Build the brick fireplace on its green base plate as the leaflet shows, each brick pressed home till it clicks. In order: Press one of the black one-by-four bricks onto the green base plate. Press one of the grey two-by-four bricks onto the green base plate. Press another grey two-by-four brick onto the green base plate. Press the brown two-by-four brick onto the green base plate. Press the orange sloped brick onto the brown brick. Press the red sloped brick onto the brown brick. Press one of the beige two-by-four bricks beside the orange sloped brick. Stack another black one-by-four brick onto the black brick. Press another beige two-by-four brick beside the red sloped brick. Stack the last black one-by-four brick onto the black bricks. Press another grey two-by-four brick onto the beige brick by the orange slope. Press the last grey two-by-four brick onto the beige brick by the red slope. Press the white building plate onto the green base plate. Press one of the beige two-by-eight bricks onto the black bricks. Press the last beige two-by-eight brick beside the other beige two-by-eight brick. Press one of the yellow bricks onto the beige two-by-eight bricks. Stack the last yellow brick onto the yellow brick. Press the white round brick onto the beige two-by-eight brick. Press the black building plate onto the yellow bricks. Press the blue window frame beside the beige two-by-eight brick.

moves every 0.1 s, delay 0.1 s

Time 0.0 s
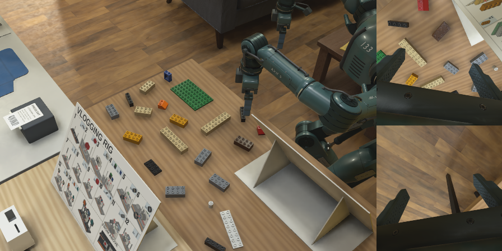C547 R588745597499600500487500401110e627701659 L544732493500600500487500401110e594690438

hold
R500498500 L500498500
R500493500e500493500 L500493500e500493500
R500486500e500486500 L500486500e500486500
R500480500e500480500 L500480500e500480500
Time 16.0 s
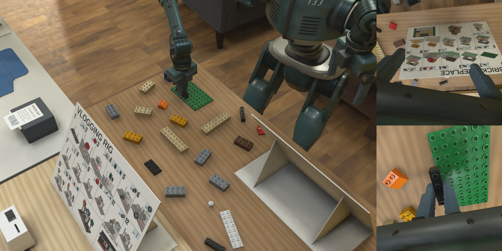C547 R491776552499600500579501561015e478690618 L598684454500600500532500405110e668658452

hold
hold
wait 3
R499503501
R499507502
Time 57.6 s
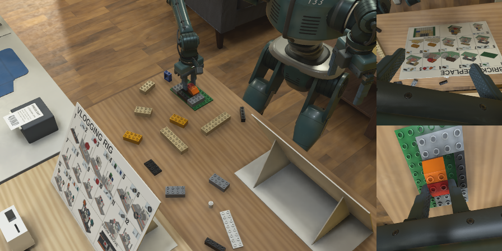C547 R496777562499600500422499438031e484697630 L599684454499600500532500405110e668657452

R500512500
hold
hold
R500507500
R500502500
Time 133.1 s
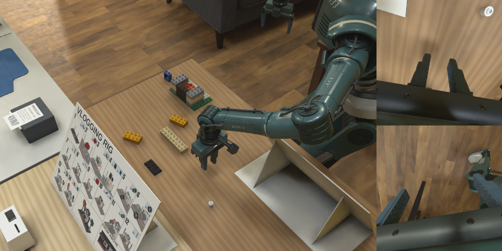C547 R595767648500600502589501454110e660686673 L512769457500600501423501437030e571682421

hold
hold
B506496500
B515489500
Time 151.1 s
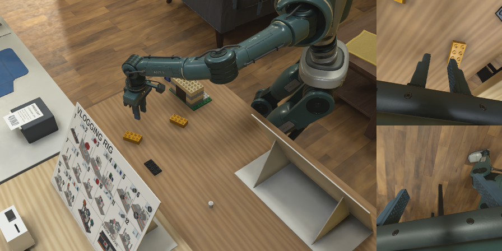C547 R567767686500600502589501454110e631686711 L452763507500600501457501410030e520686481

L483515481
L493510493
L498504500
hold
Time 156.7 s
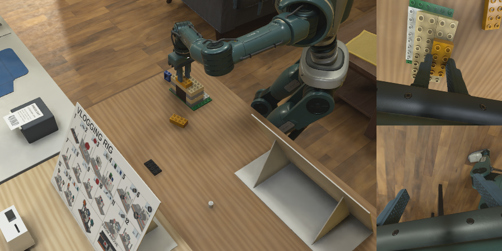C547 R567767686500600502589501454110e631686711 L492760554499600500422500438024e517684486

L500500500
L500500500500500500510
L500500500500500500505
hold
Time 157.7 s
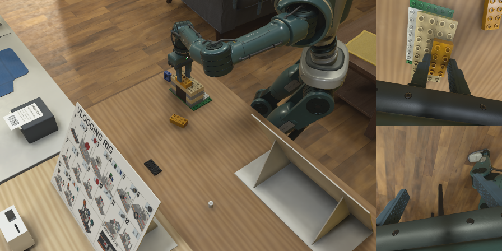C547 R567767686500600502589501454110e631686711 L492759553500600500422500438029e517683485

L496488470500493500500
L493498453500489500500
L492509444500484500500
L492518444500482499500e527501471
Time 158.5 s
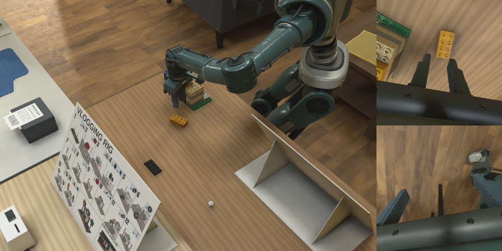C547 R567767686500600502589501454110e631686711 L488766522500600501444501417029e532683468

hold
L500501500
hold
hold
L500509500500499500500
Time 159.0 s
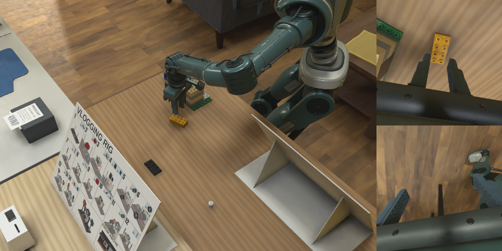C547 R567767686500600502589501454110e631686711 L487769521500600500445500417029e531684468

L500519499
L500526499500499500500
L500525499
L500518499
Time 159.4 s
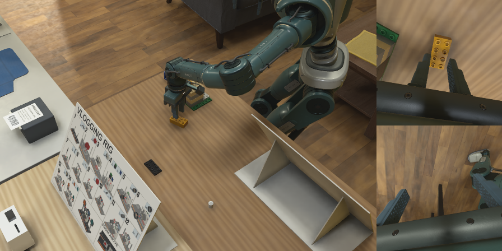C547 R567767686500600502589501454110e631686711 L487776521500600500446500416029e530687469

L500510499
hold
L500501500
hold
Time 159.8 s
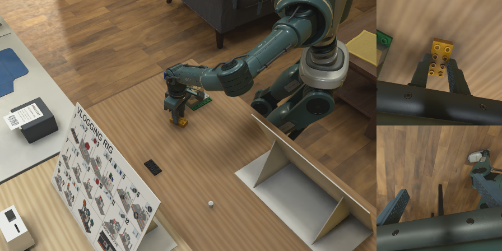C547 R567767686500600502589501454110e631686711 L487781520500600500446500416029e529688470

L500501500500500500485
hold
hold
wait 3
L500486501
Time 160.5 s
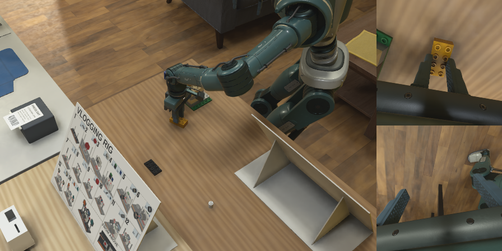C547 R567767686500600502589501454110e631686711 L487781520500600500446500416024e529688470

L501470502500502500500
L501453508500506500500
L502446517500510500500e502482496
L504448529500513500500
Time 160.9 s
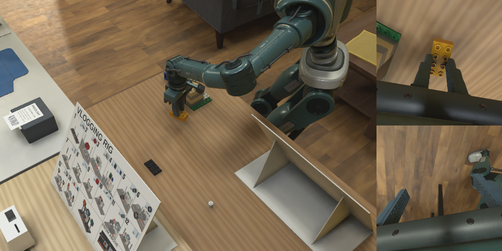C547 R567767686500600502589501454110e631686711 L487770522500600500443500418024e531685468

L506456540500515499500
L507468551500515499500
L507480556500513500500
L507493548500508500500
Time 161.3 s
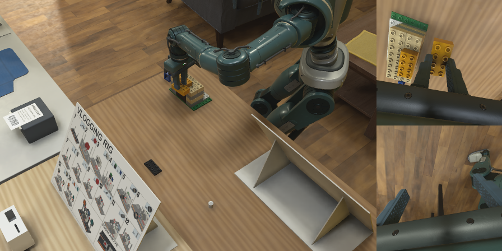C547 R567767686500600502589501454110e631686711 L490751538500600500427500431024e526680473

L506502536501505500500e481499525
L503505520501502500500
L500504507
hold
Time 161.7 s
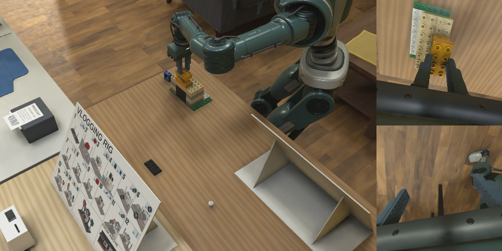C547 R566767686500600502589501454110e631686711 L492750553500600500422500438024e518679484

hold
hold
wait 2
L500504500
L500509500
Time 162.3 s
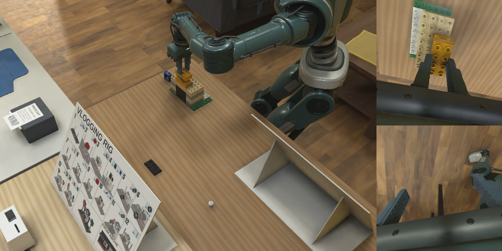C547 R567767686500600502589501454110e631686711 L492750554500600500422500438024e518679484

L500510500
L500508500
L500508500
L500510500
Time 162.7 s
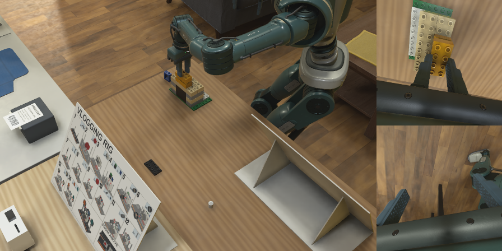C547 R567767686500600502589501454110e631686711 L492754554500600501422500438024e517681484

L500514500
L500520500
L500518499
L501518499
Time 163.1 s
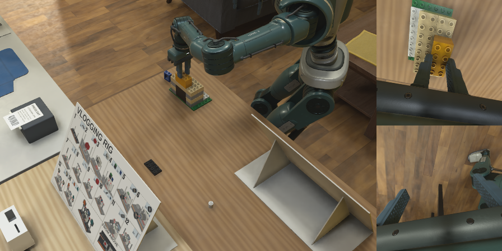C547 R567767686500600502589501454110e631686711 L492755554499600500422500438024e517682485

L501518499499500499500
hold
hold
L500509499
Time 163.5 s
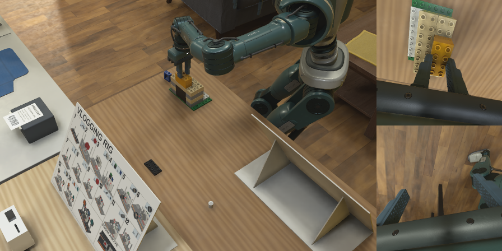C547 R567767686500600502589501454110e631686711 L492755554499600500422499438024e517682485

L500502499
L500500500
L500500500500500499510
L500500500500500500505
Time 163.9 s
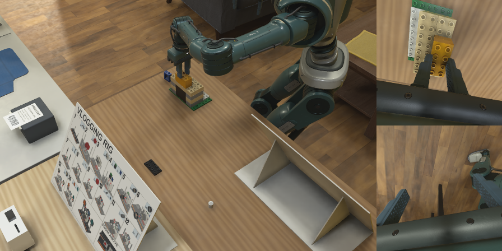C547 R567767686500600502589501454110e631686711 L492755554500600500422500438025e517682485

hold
L500499500
L501497499500500500497
L501490494
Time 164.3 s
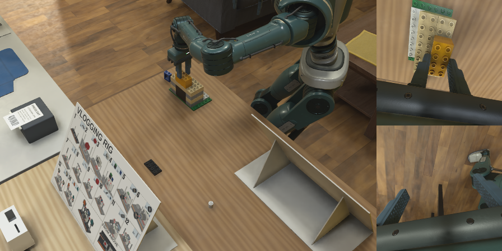C547 R567767686500600502589501454110e631686711 L492755554500600500422500438027e517682485

L502483486
L505486469500499500500
L508494454500498500504e529495463
L510503444500498499500e536498460
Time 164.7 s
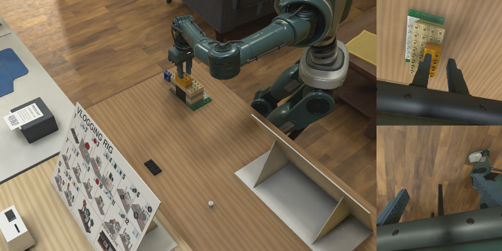C547 R567767686500600501589501454110e631686711 L494750544500600500422500437027e521680478

L510507441500497499500e541501461
L510509440500497500500e545503464
L511509441500497500500e546502469
L511510441499496500500
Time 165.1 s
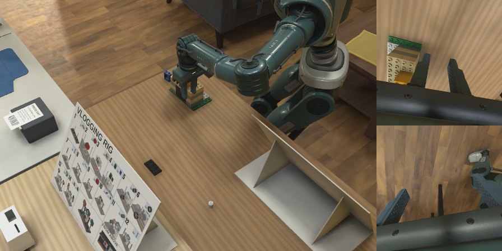C547 R567767686500600501589501454110e631686711 L498752519500600501425500434031e539680462

L511510440499495500500
L510509440500495500500
L510509440500496500500
L510509441499496500500
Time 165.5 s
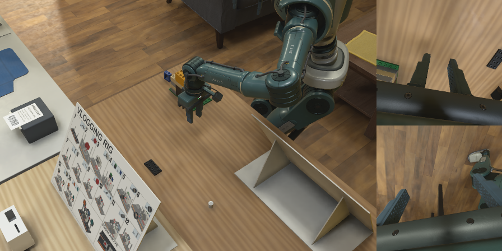C547 R567767686500600502589501454110e631686711 L502756494500600501429500429031e558681452

L510509441499495500500
L510509441500495500500e530501496
L510509440500496500500e527502497
L511509440500496500500e520501498
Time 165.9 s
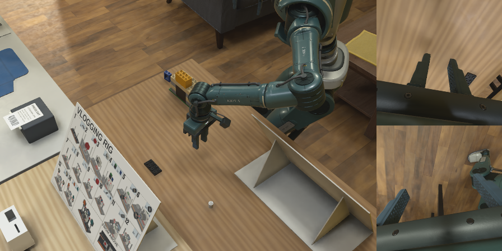C547 R567767686500600501589501454110e631686711 L506760469500600501434500425031e573680448

L511509441499497500500e514499499
L510510441499497500500e509501500
L510511443e504503500
L509515450500498500500
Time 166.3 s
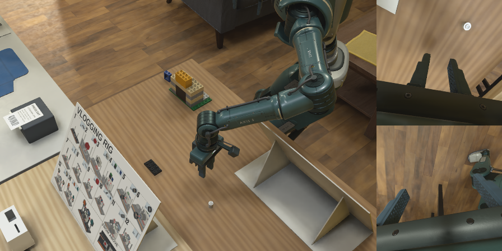C547 R567767686500600502589501454110e631686711 L510764443500600501438500422031e580681448

L507518460
L503514476499499500500
L501509490
L500504498
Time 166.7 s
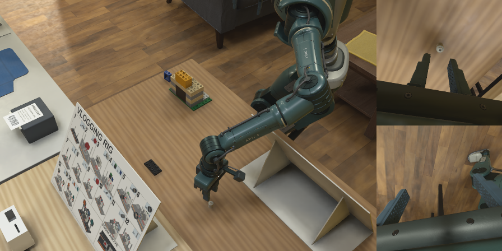C547 R567767686500600502589501454110e631686711 L512771429500600500439500421031e577681448

hold
hold
L502510500
L503520499
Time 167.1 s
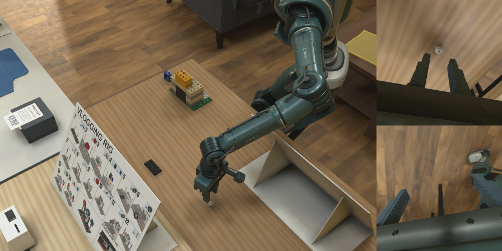C547 R567767686500600502589501454110e631686711 L512772429500600500439500421031e576681448

L502526499
L500526499
L500518499
L500509500
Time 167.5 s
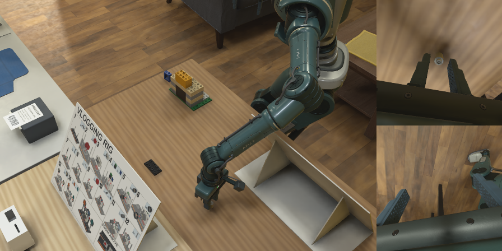C547 R567767686500600502589501454110e631686711 L513782428500600500439500421031e571682449

L500503500
hold
hold
L500500500500500500476
Le498497500
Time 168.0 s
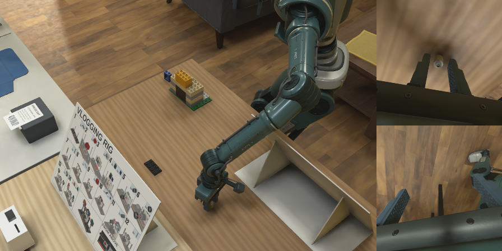C547 R567767686500600502589501454110e631686711 L513783428500600500439500421031e569682449

hold
hold
hold
hold
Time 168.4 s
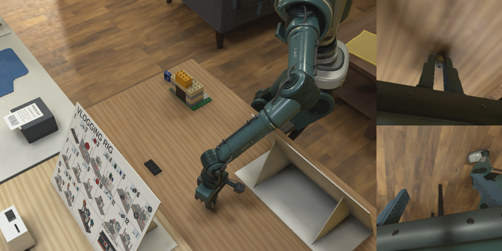C547 R567767686500600502589501454110e631686711 L513783428500600500439500420014e568682449

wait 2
L500491511
L499482523500501500500
L499479540500502500500
L498482554500502500500
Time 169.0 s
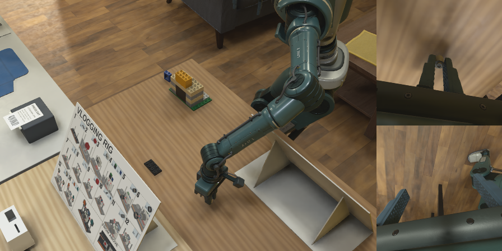C547 R567767686500600502589501454110e631686711 L513780433500600500439500421014e572681448

L497485561500502500500
L497487563501503500500
L497487563501504499500
L497487564501505499500
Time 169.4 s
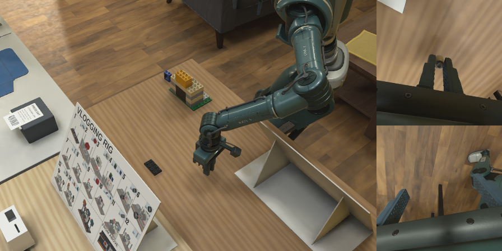C547 R567767686500600502589501454110e631686711 L512773457499600500436499423014e576679448

L496487564500505500500
L497487563500505500500
L497486563501505500500
L497486563501505500500
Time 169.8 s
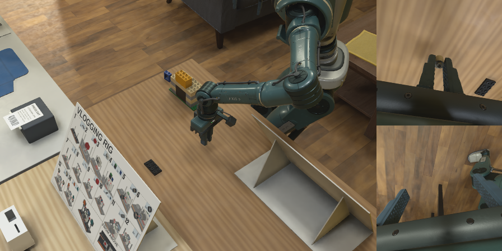C547 R567767686500600502589501454110e631686711 L511767484500600500431499428014e569679449

L497487564501505500500
L497487564500505500500
L497486564500504499500e450505522
L497486563500503499500e447501528
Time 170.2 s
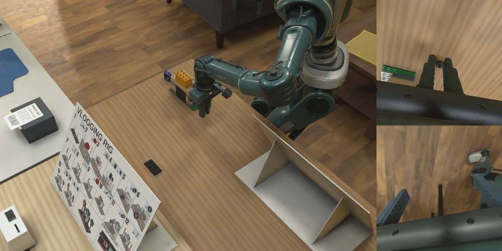C547 R567767686500600502589501454110e631686711 L510761511499600500426500433014e553682454

L496488563501503500500
L497490561501503500500
L498498553501502500500
L498505540500501500500
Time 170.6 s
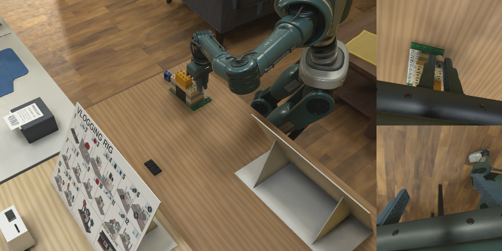C547 R567767686500600502589501454110e631686711 L509756538500600500423500437014e531682468

L499507521500501500500
L499504507
hold
L500501500
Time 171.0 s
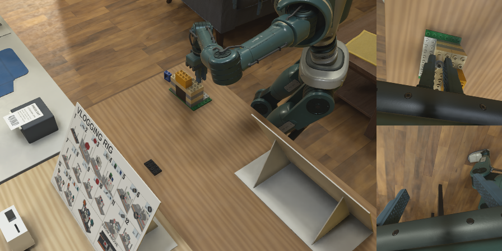C547 R567767686500600502589501454110e631686711 L509758549500600500422500438014e523684477

hold
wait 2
L500504499
L501508499
L501509499
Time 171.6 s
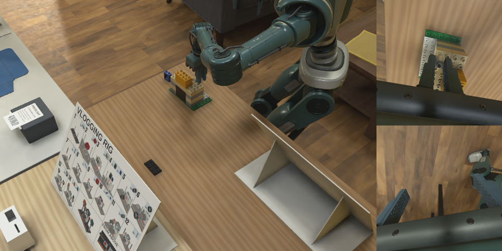C547 R567767686500600502589501454110e631686711 L509759549500600500422500438014e523685477

L500508500
L500509500
L500509500
L500508500
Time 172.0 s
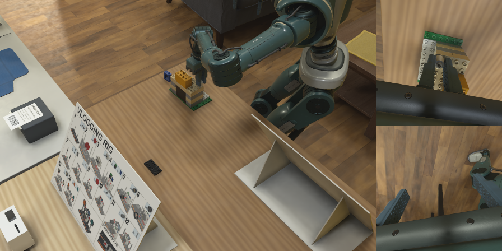C547 R567767686500600502589501454110e631686711 L509762549500600500422500438014e522686478

L500507500
L500508500
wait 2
L500504500
L500502500
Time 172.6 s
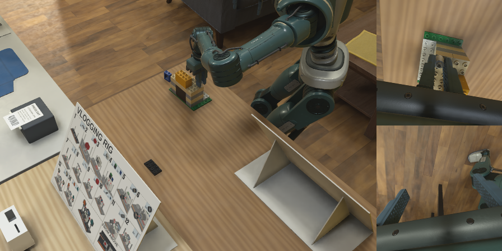C547 R567767686500600502589501454110e631686711 L509763549500600500422500438014e522686478

L500501500
L500501500501500500510
L500501500501500500507
hold
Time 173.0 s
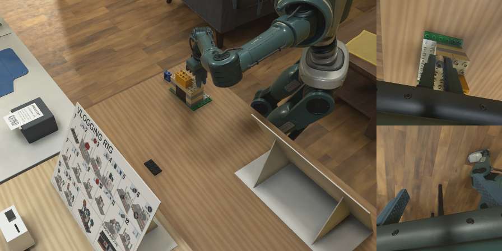C547 R567767686500600502589501454110e631686711 L509763549500600501422500438019e523686478

hold
L500499500
hold
L500496500
L499486499
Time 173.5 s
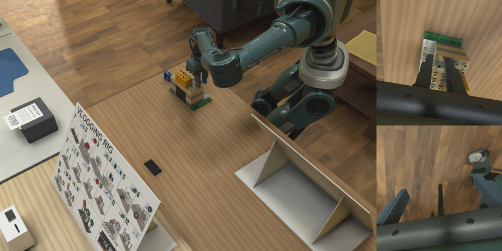C547 R567767686500600502589501454110e631686711 L509763549500600501422501438021e523686477

L497476495e504487494
L491476483
L485482470500500500509
L478494458
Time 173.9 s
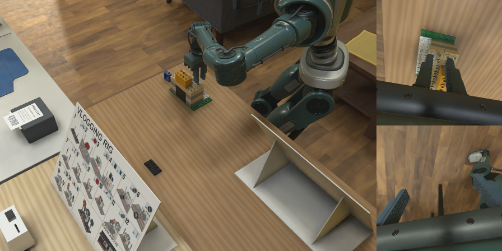C547 R567767686500600502589501454110e631686711 L506754544500600501422500438023e525682474

L474503451
L473509448
L473511447
L474512448
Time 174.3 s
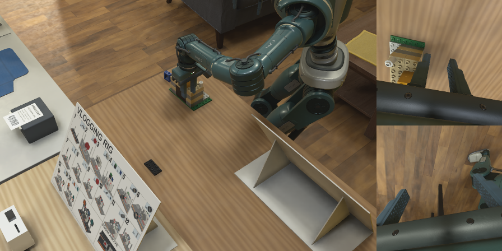C547 R567767686500600501589501454110e631686711 L495755523500600501422501438030e536682464

L473511448499499500500
L473510448
L473511449
L474511449
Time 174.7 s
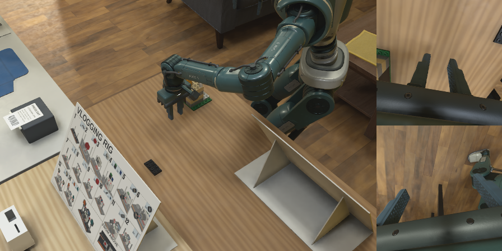C547 R567767686500600502589501454110e631686711 L484760502500600501422501437030e542682460

L473511448e495499502
L473512448
L473512450
L478517457
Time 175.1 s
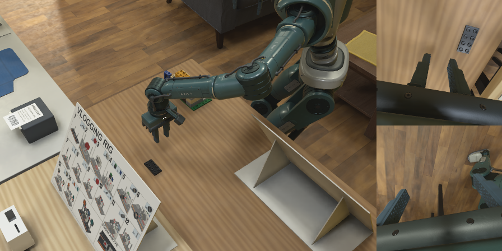C547 R567767686500600502589501454110e631686711 L472765479500600501422501437030e541683461

L482519466
L489516480
L495510492
hold
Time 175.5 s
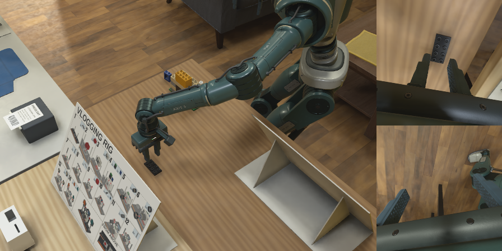C547 R566767686500600502589501454110e631686711 L465771467500600501422501437030e535686465

hold
hold
hold
L500510501
L500520501500501500500
